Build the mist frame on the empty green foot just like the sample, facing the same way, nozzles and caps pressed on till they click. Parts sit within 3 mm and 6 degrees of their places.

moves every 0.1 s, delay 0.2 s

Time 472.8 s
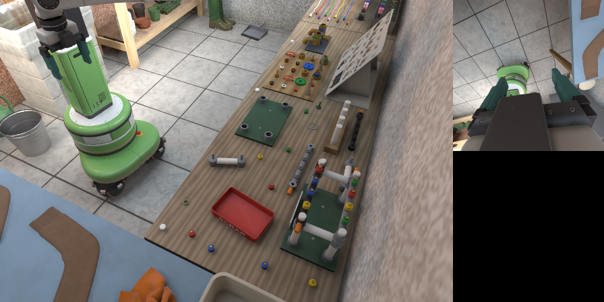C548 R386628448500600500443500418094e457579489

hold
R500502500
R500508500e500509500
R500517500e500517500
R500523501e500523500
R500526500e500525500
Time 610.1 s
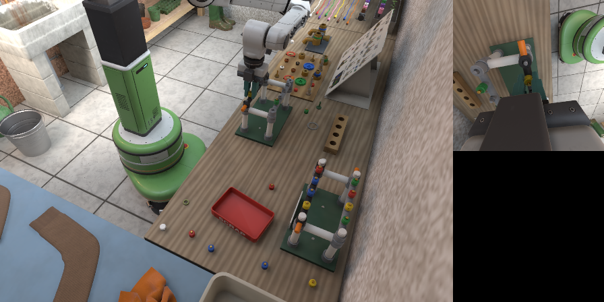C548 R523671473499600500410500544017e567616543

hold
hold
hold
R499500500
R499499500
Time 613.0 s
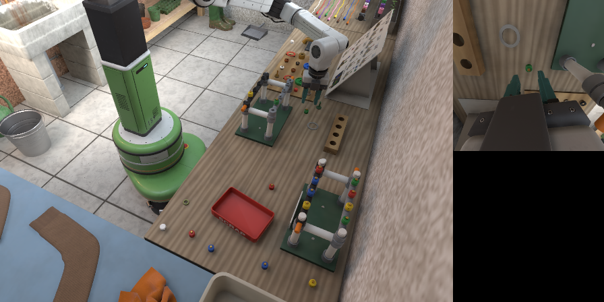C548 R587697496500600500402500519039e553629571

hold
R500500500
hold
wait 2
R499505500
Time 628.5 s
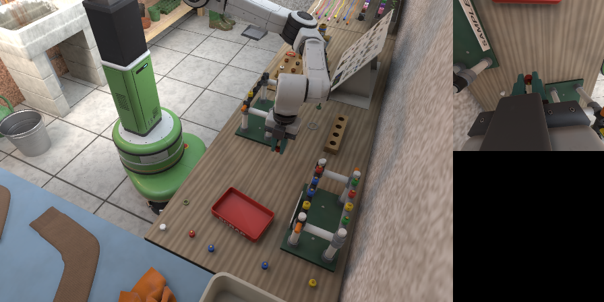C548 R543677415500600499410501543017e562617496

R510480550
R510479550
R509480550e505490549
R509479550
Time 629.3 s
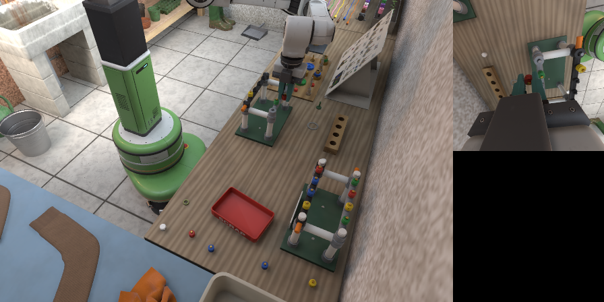C548 R551657460500600499410500543017e568609543

R508501542
R505518531
R503520516e492507519
R501515506e497498508
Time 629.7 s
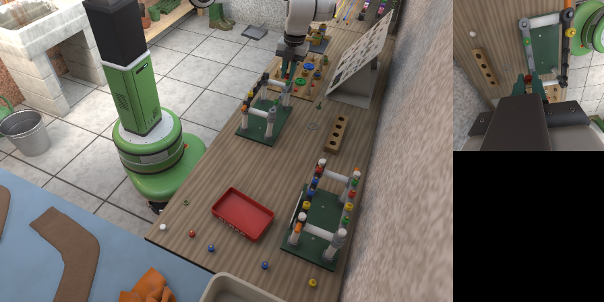C548 R555654477500600500410500543017e564605559

R500508502
R500504500
hold
hold
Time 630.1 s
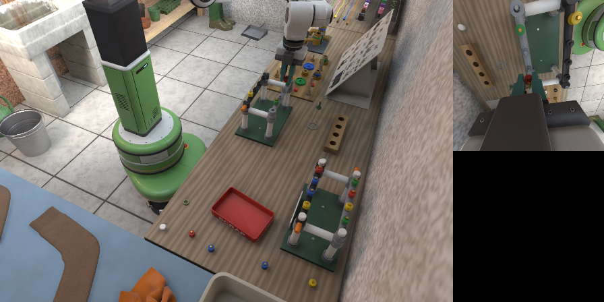C548 R556660482500600500410500543017e562607564

hold
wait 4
R499505501
R499511501
R499514500
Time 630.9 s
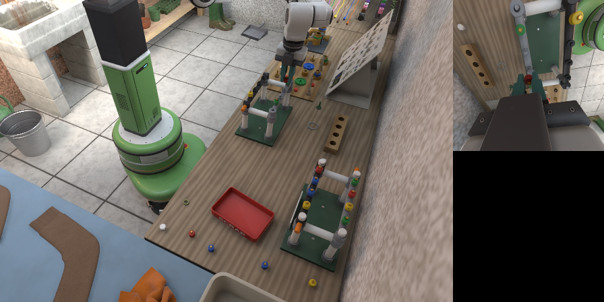C548 R556661482500600500410500543017e562607564

R499514500
R500512500
R500509500
R500508500
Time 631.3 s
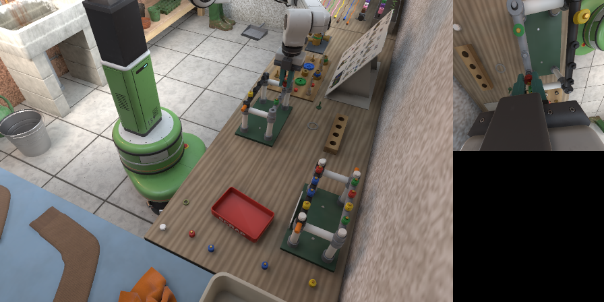C548 R555666482500600500410500543017e561611564

R500509500
R500513500
R500516500
R500514500
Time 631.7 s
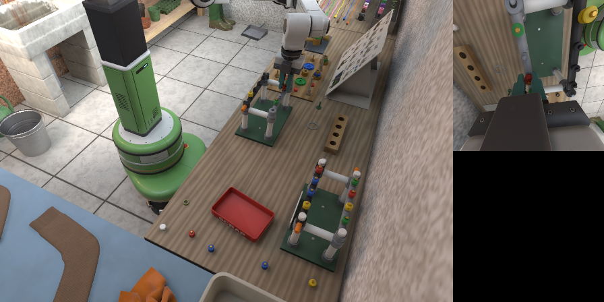C548 R555669482500600500410500543017e561612564

R500509500
R500505500
R500500500
R500497500
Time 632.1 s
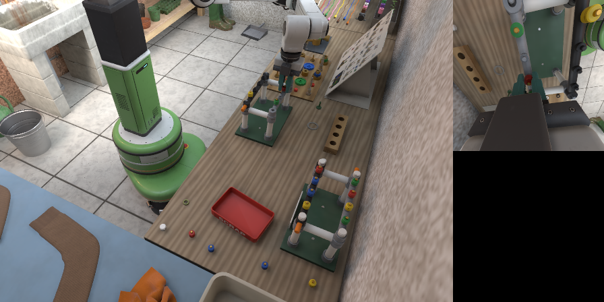C548 R555670482500600500410500544017e561613564

R500495500
R500495500
hold
hold
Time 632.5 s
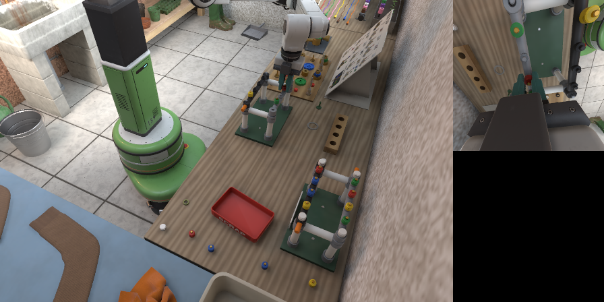C548 R555669482500600500410500543017e561613564

hold
hold
R500502500
R500505500
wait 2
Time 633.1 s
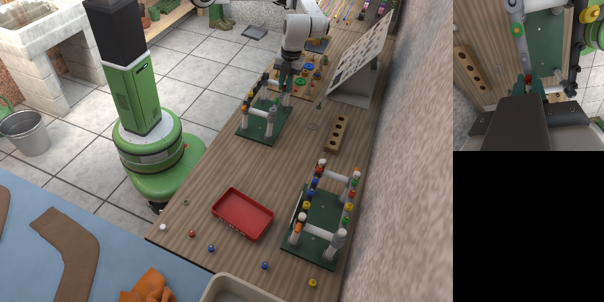C548 R555670482500600500410500543017e561613564

hold
R500500500500500500522
hold
hold
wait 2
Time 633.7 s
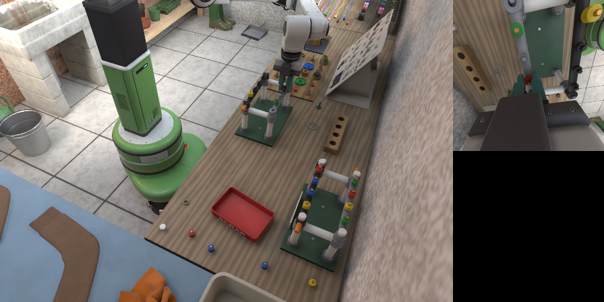C548 R555670482500600500410500543020e561614564

hold
R499496500
R499490500e501492501
R499480502500501500500e502484503
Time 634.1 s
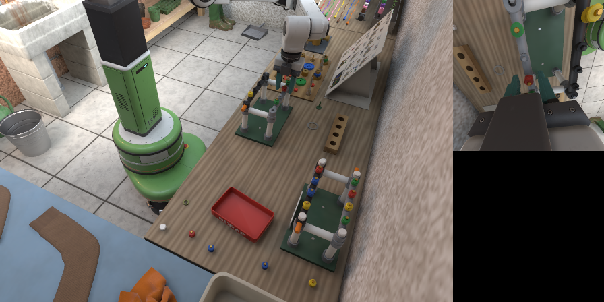C548 R555670482500600500410500543039e561614564

R498469506500503500500e500485506
R494467516500507500500e495491515
R489475530500513500500e487496528
R486486540500517500500e479504537
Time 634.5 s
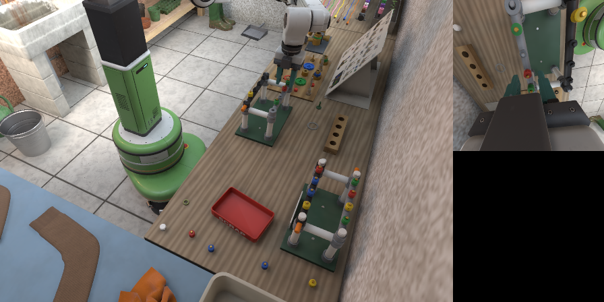C548 R555662483500600500411500545039e561609565

R485494543500519500500
R485499543500519500500
R484500543500519500500
R484502543501519500500
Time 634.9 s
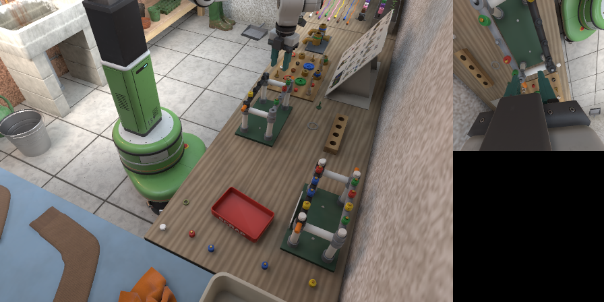C548 R550655498500600499423501564039e553609580

R485506543501519500500e458500540
R485514542500518501500e452498539
R485523540500518501500e447504538
R488534534500515500500e449513529
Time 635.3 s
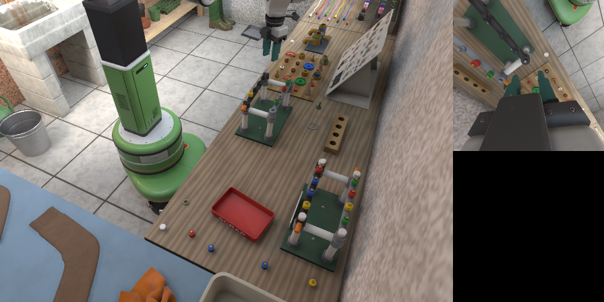C548 R542657519500600500447500585039e531610602

R491544526500511500500
R494550516500507500500
R497552508501504500500
R499551503
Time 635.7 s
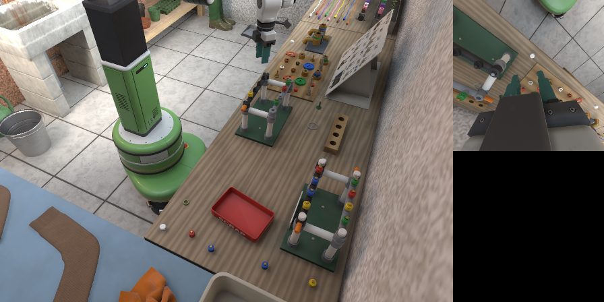C548 R538671531500600500463500593039e515615610

R500548500
R500538500
R500524500
R500512500
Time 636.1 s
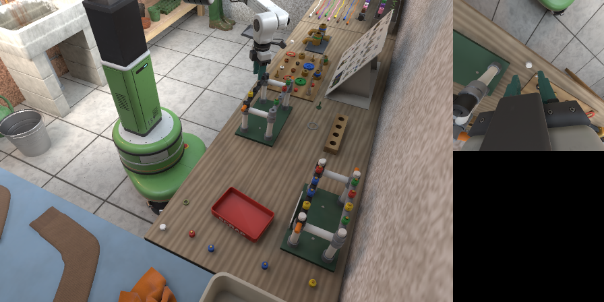C548 R537692533499600500467500594039e509625610

R500505500
hold
hold
hold
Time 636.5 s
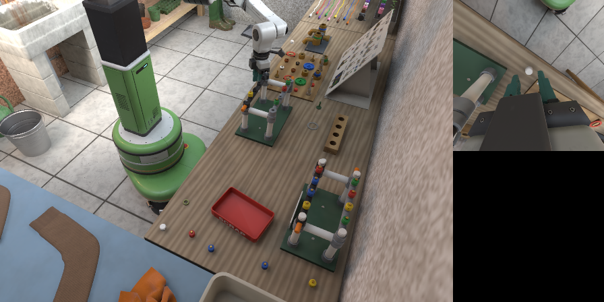C548 R537700533500600500467499594039e508629609

hold
hold
R500500500
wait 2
R499504500
R499510501
R500516501
R500519501
R500517500e495510498
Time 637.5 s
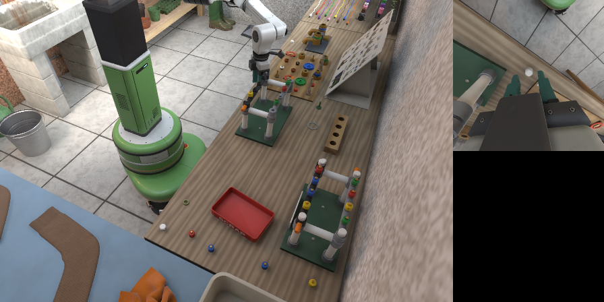C548 R537702533500600500467499594039e507629609

R500512500
R500506500
R500502500
R500500500
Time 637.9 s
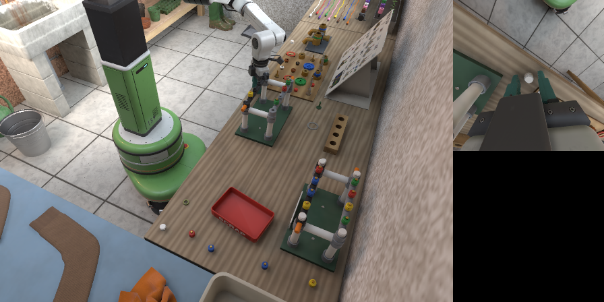C548 R537709533500600500467500594039e506633608

R500500500
hold
hold
R500500500500500500461
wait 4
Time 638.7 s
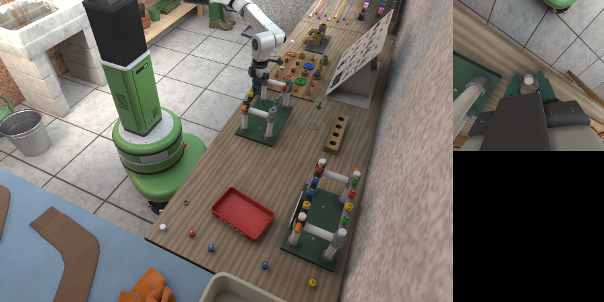C548 R537710533500600500467499594037e506633608

hold
hold
hold
R500498500
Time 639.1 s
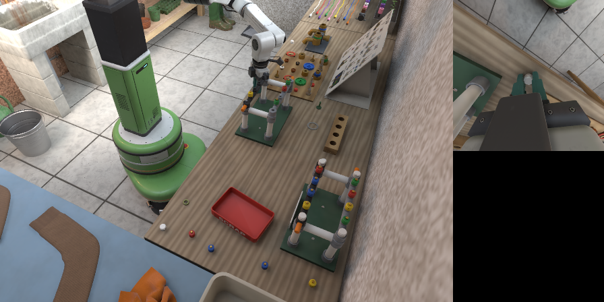C548 R537710533500600500467499594018e506633608

R500493500
R500486500
R499473500
R499461500
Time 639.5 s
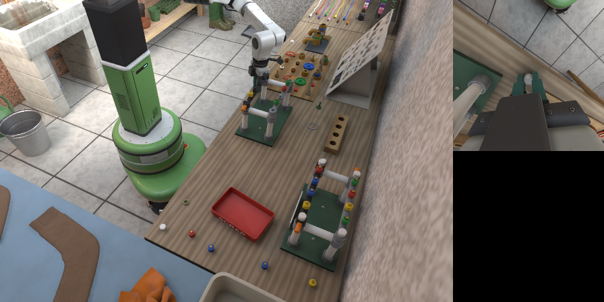C548 R537708533500600500467500594018e506633608

R500452499500499500500e506480506
R501448497500497500500
R502449492500493500500
R502453486500487500500
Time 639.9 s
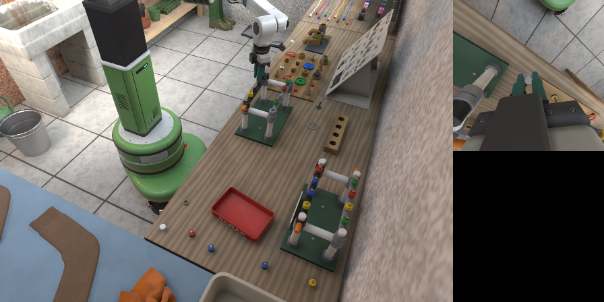C548 R537687533500600500465500594018e509624610

R503462482500483500500
R503470481500482500500
R504478480500481500500e533485486
R504483480500481500500e533480485
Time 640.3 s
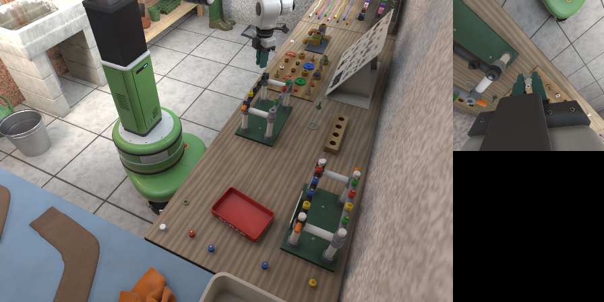C548 R538671526500600500445500584018e521620606

R504486480500481501500e529488484
R504489480499481501500
R504491480500481500500e525495481
R503492481500482500500e524483484
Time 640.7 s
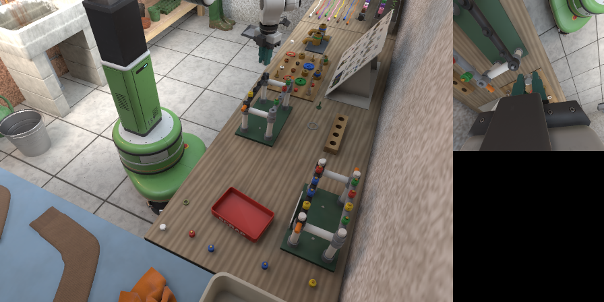C548 R540664518500600500424500565018e533615599

R503494484500484500500e520483485
R502496488500488500500
R501498492500493500500
hold
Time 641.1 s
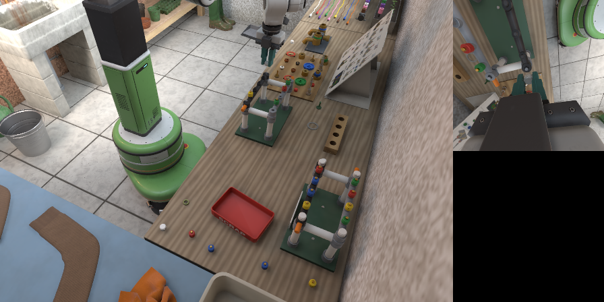C548 R541662511500600500411500546018e542610593

R500500499
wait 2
R500499500
R500499500500499500500
hold
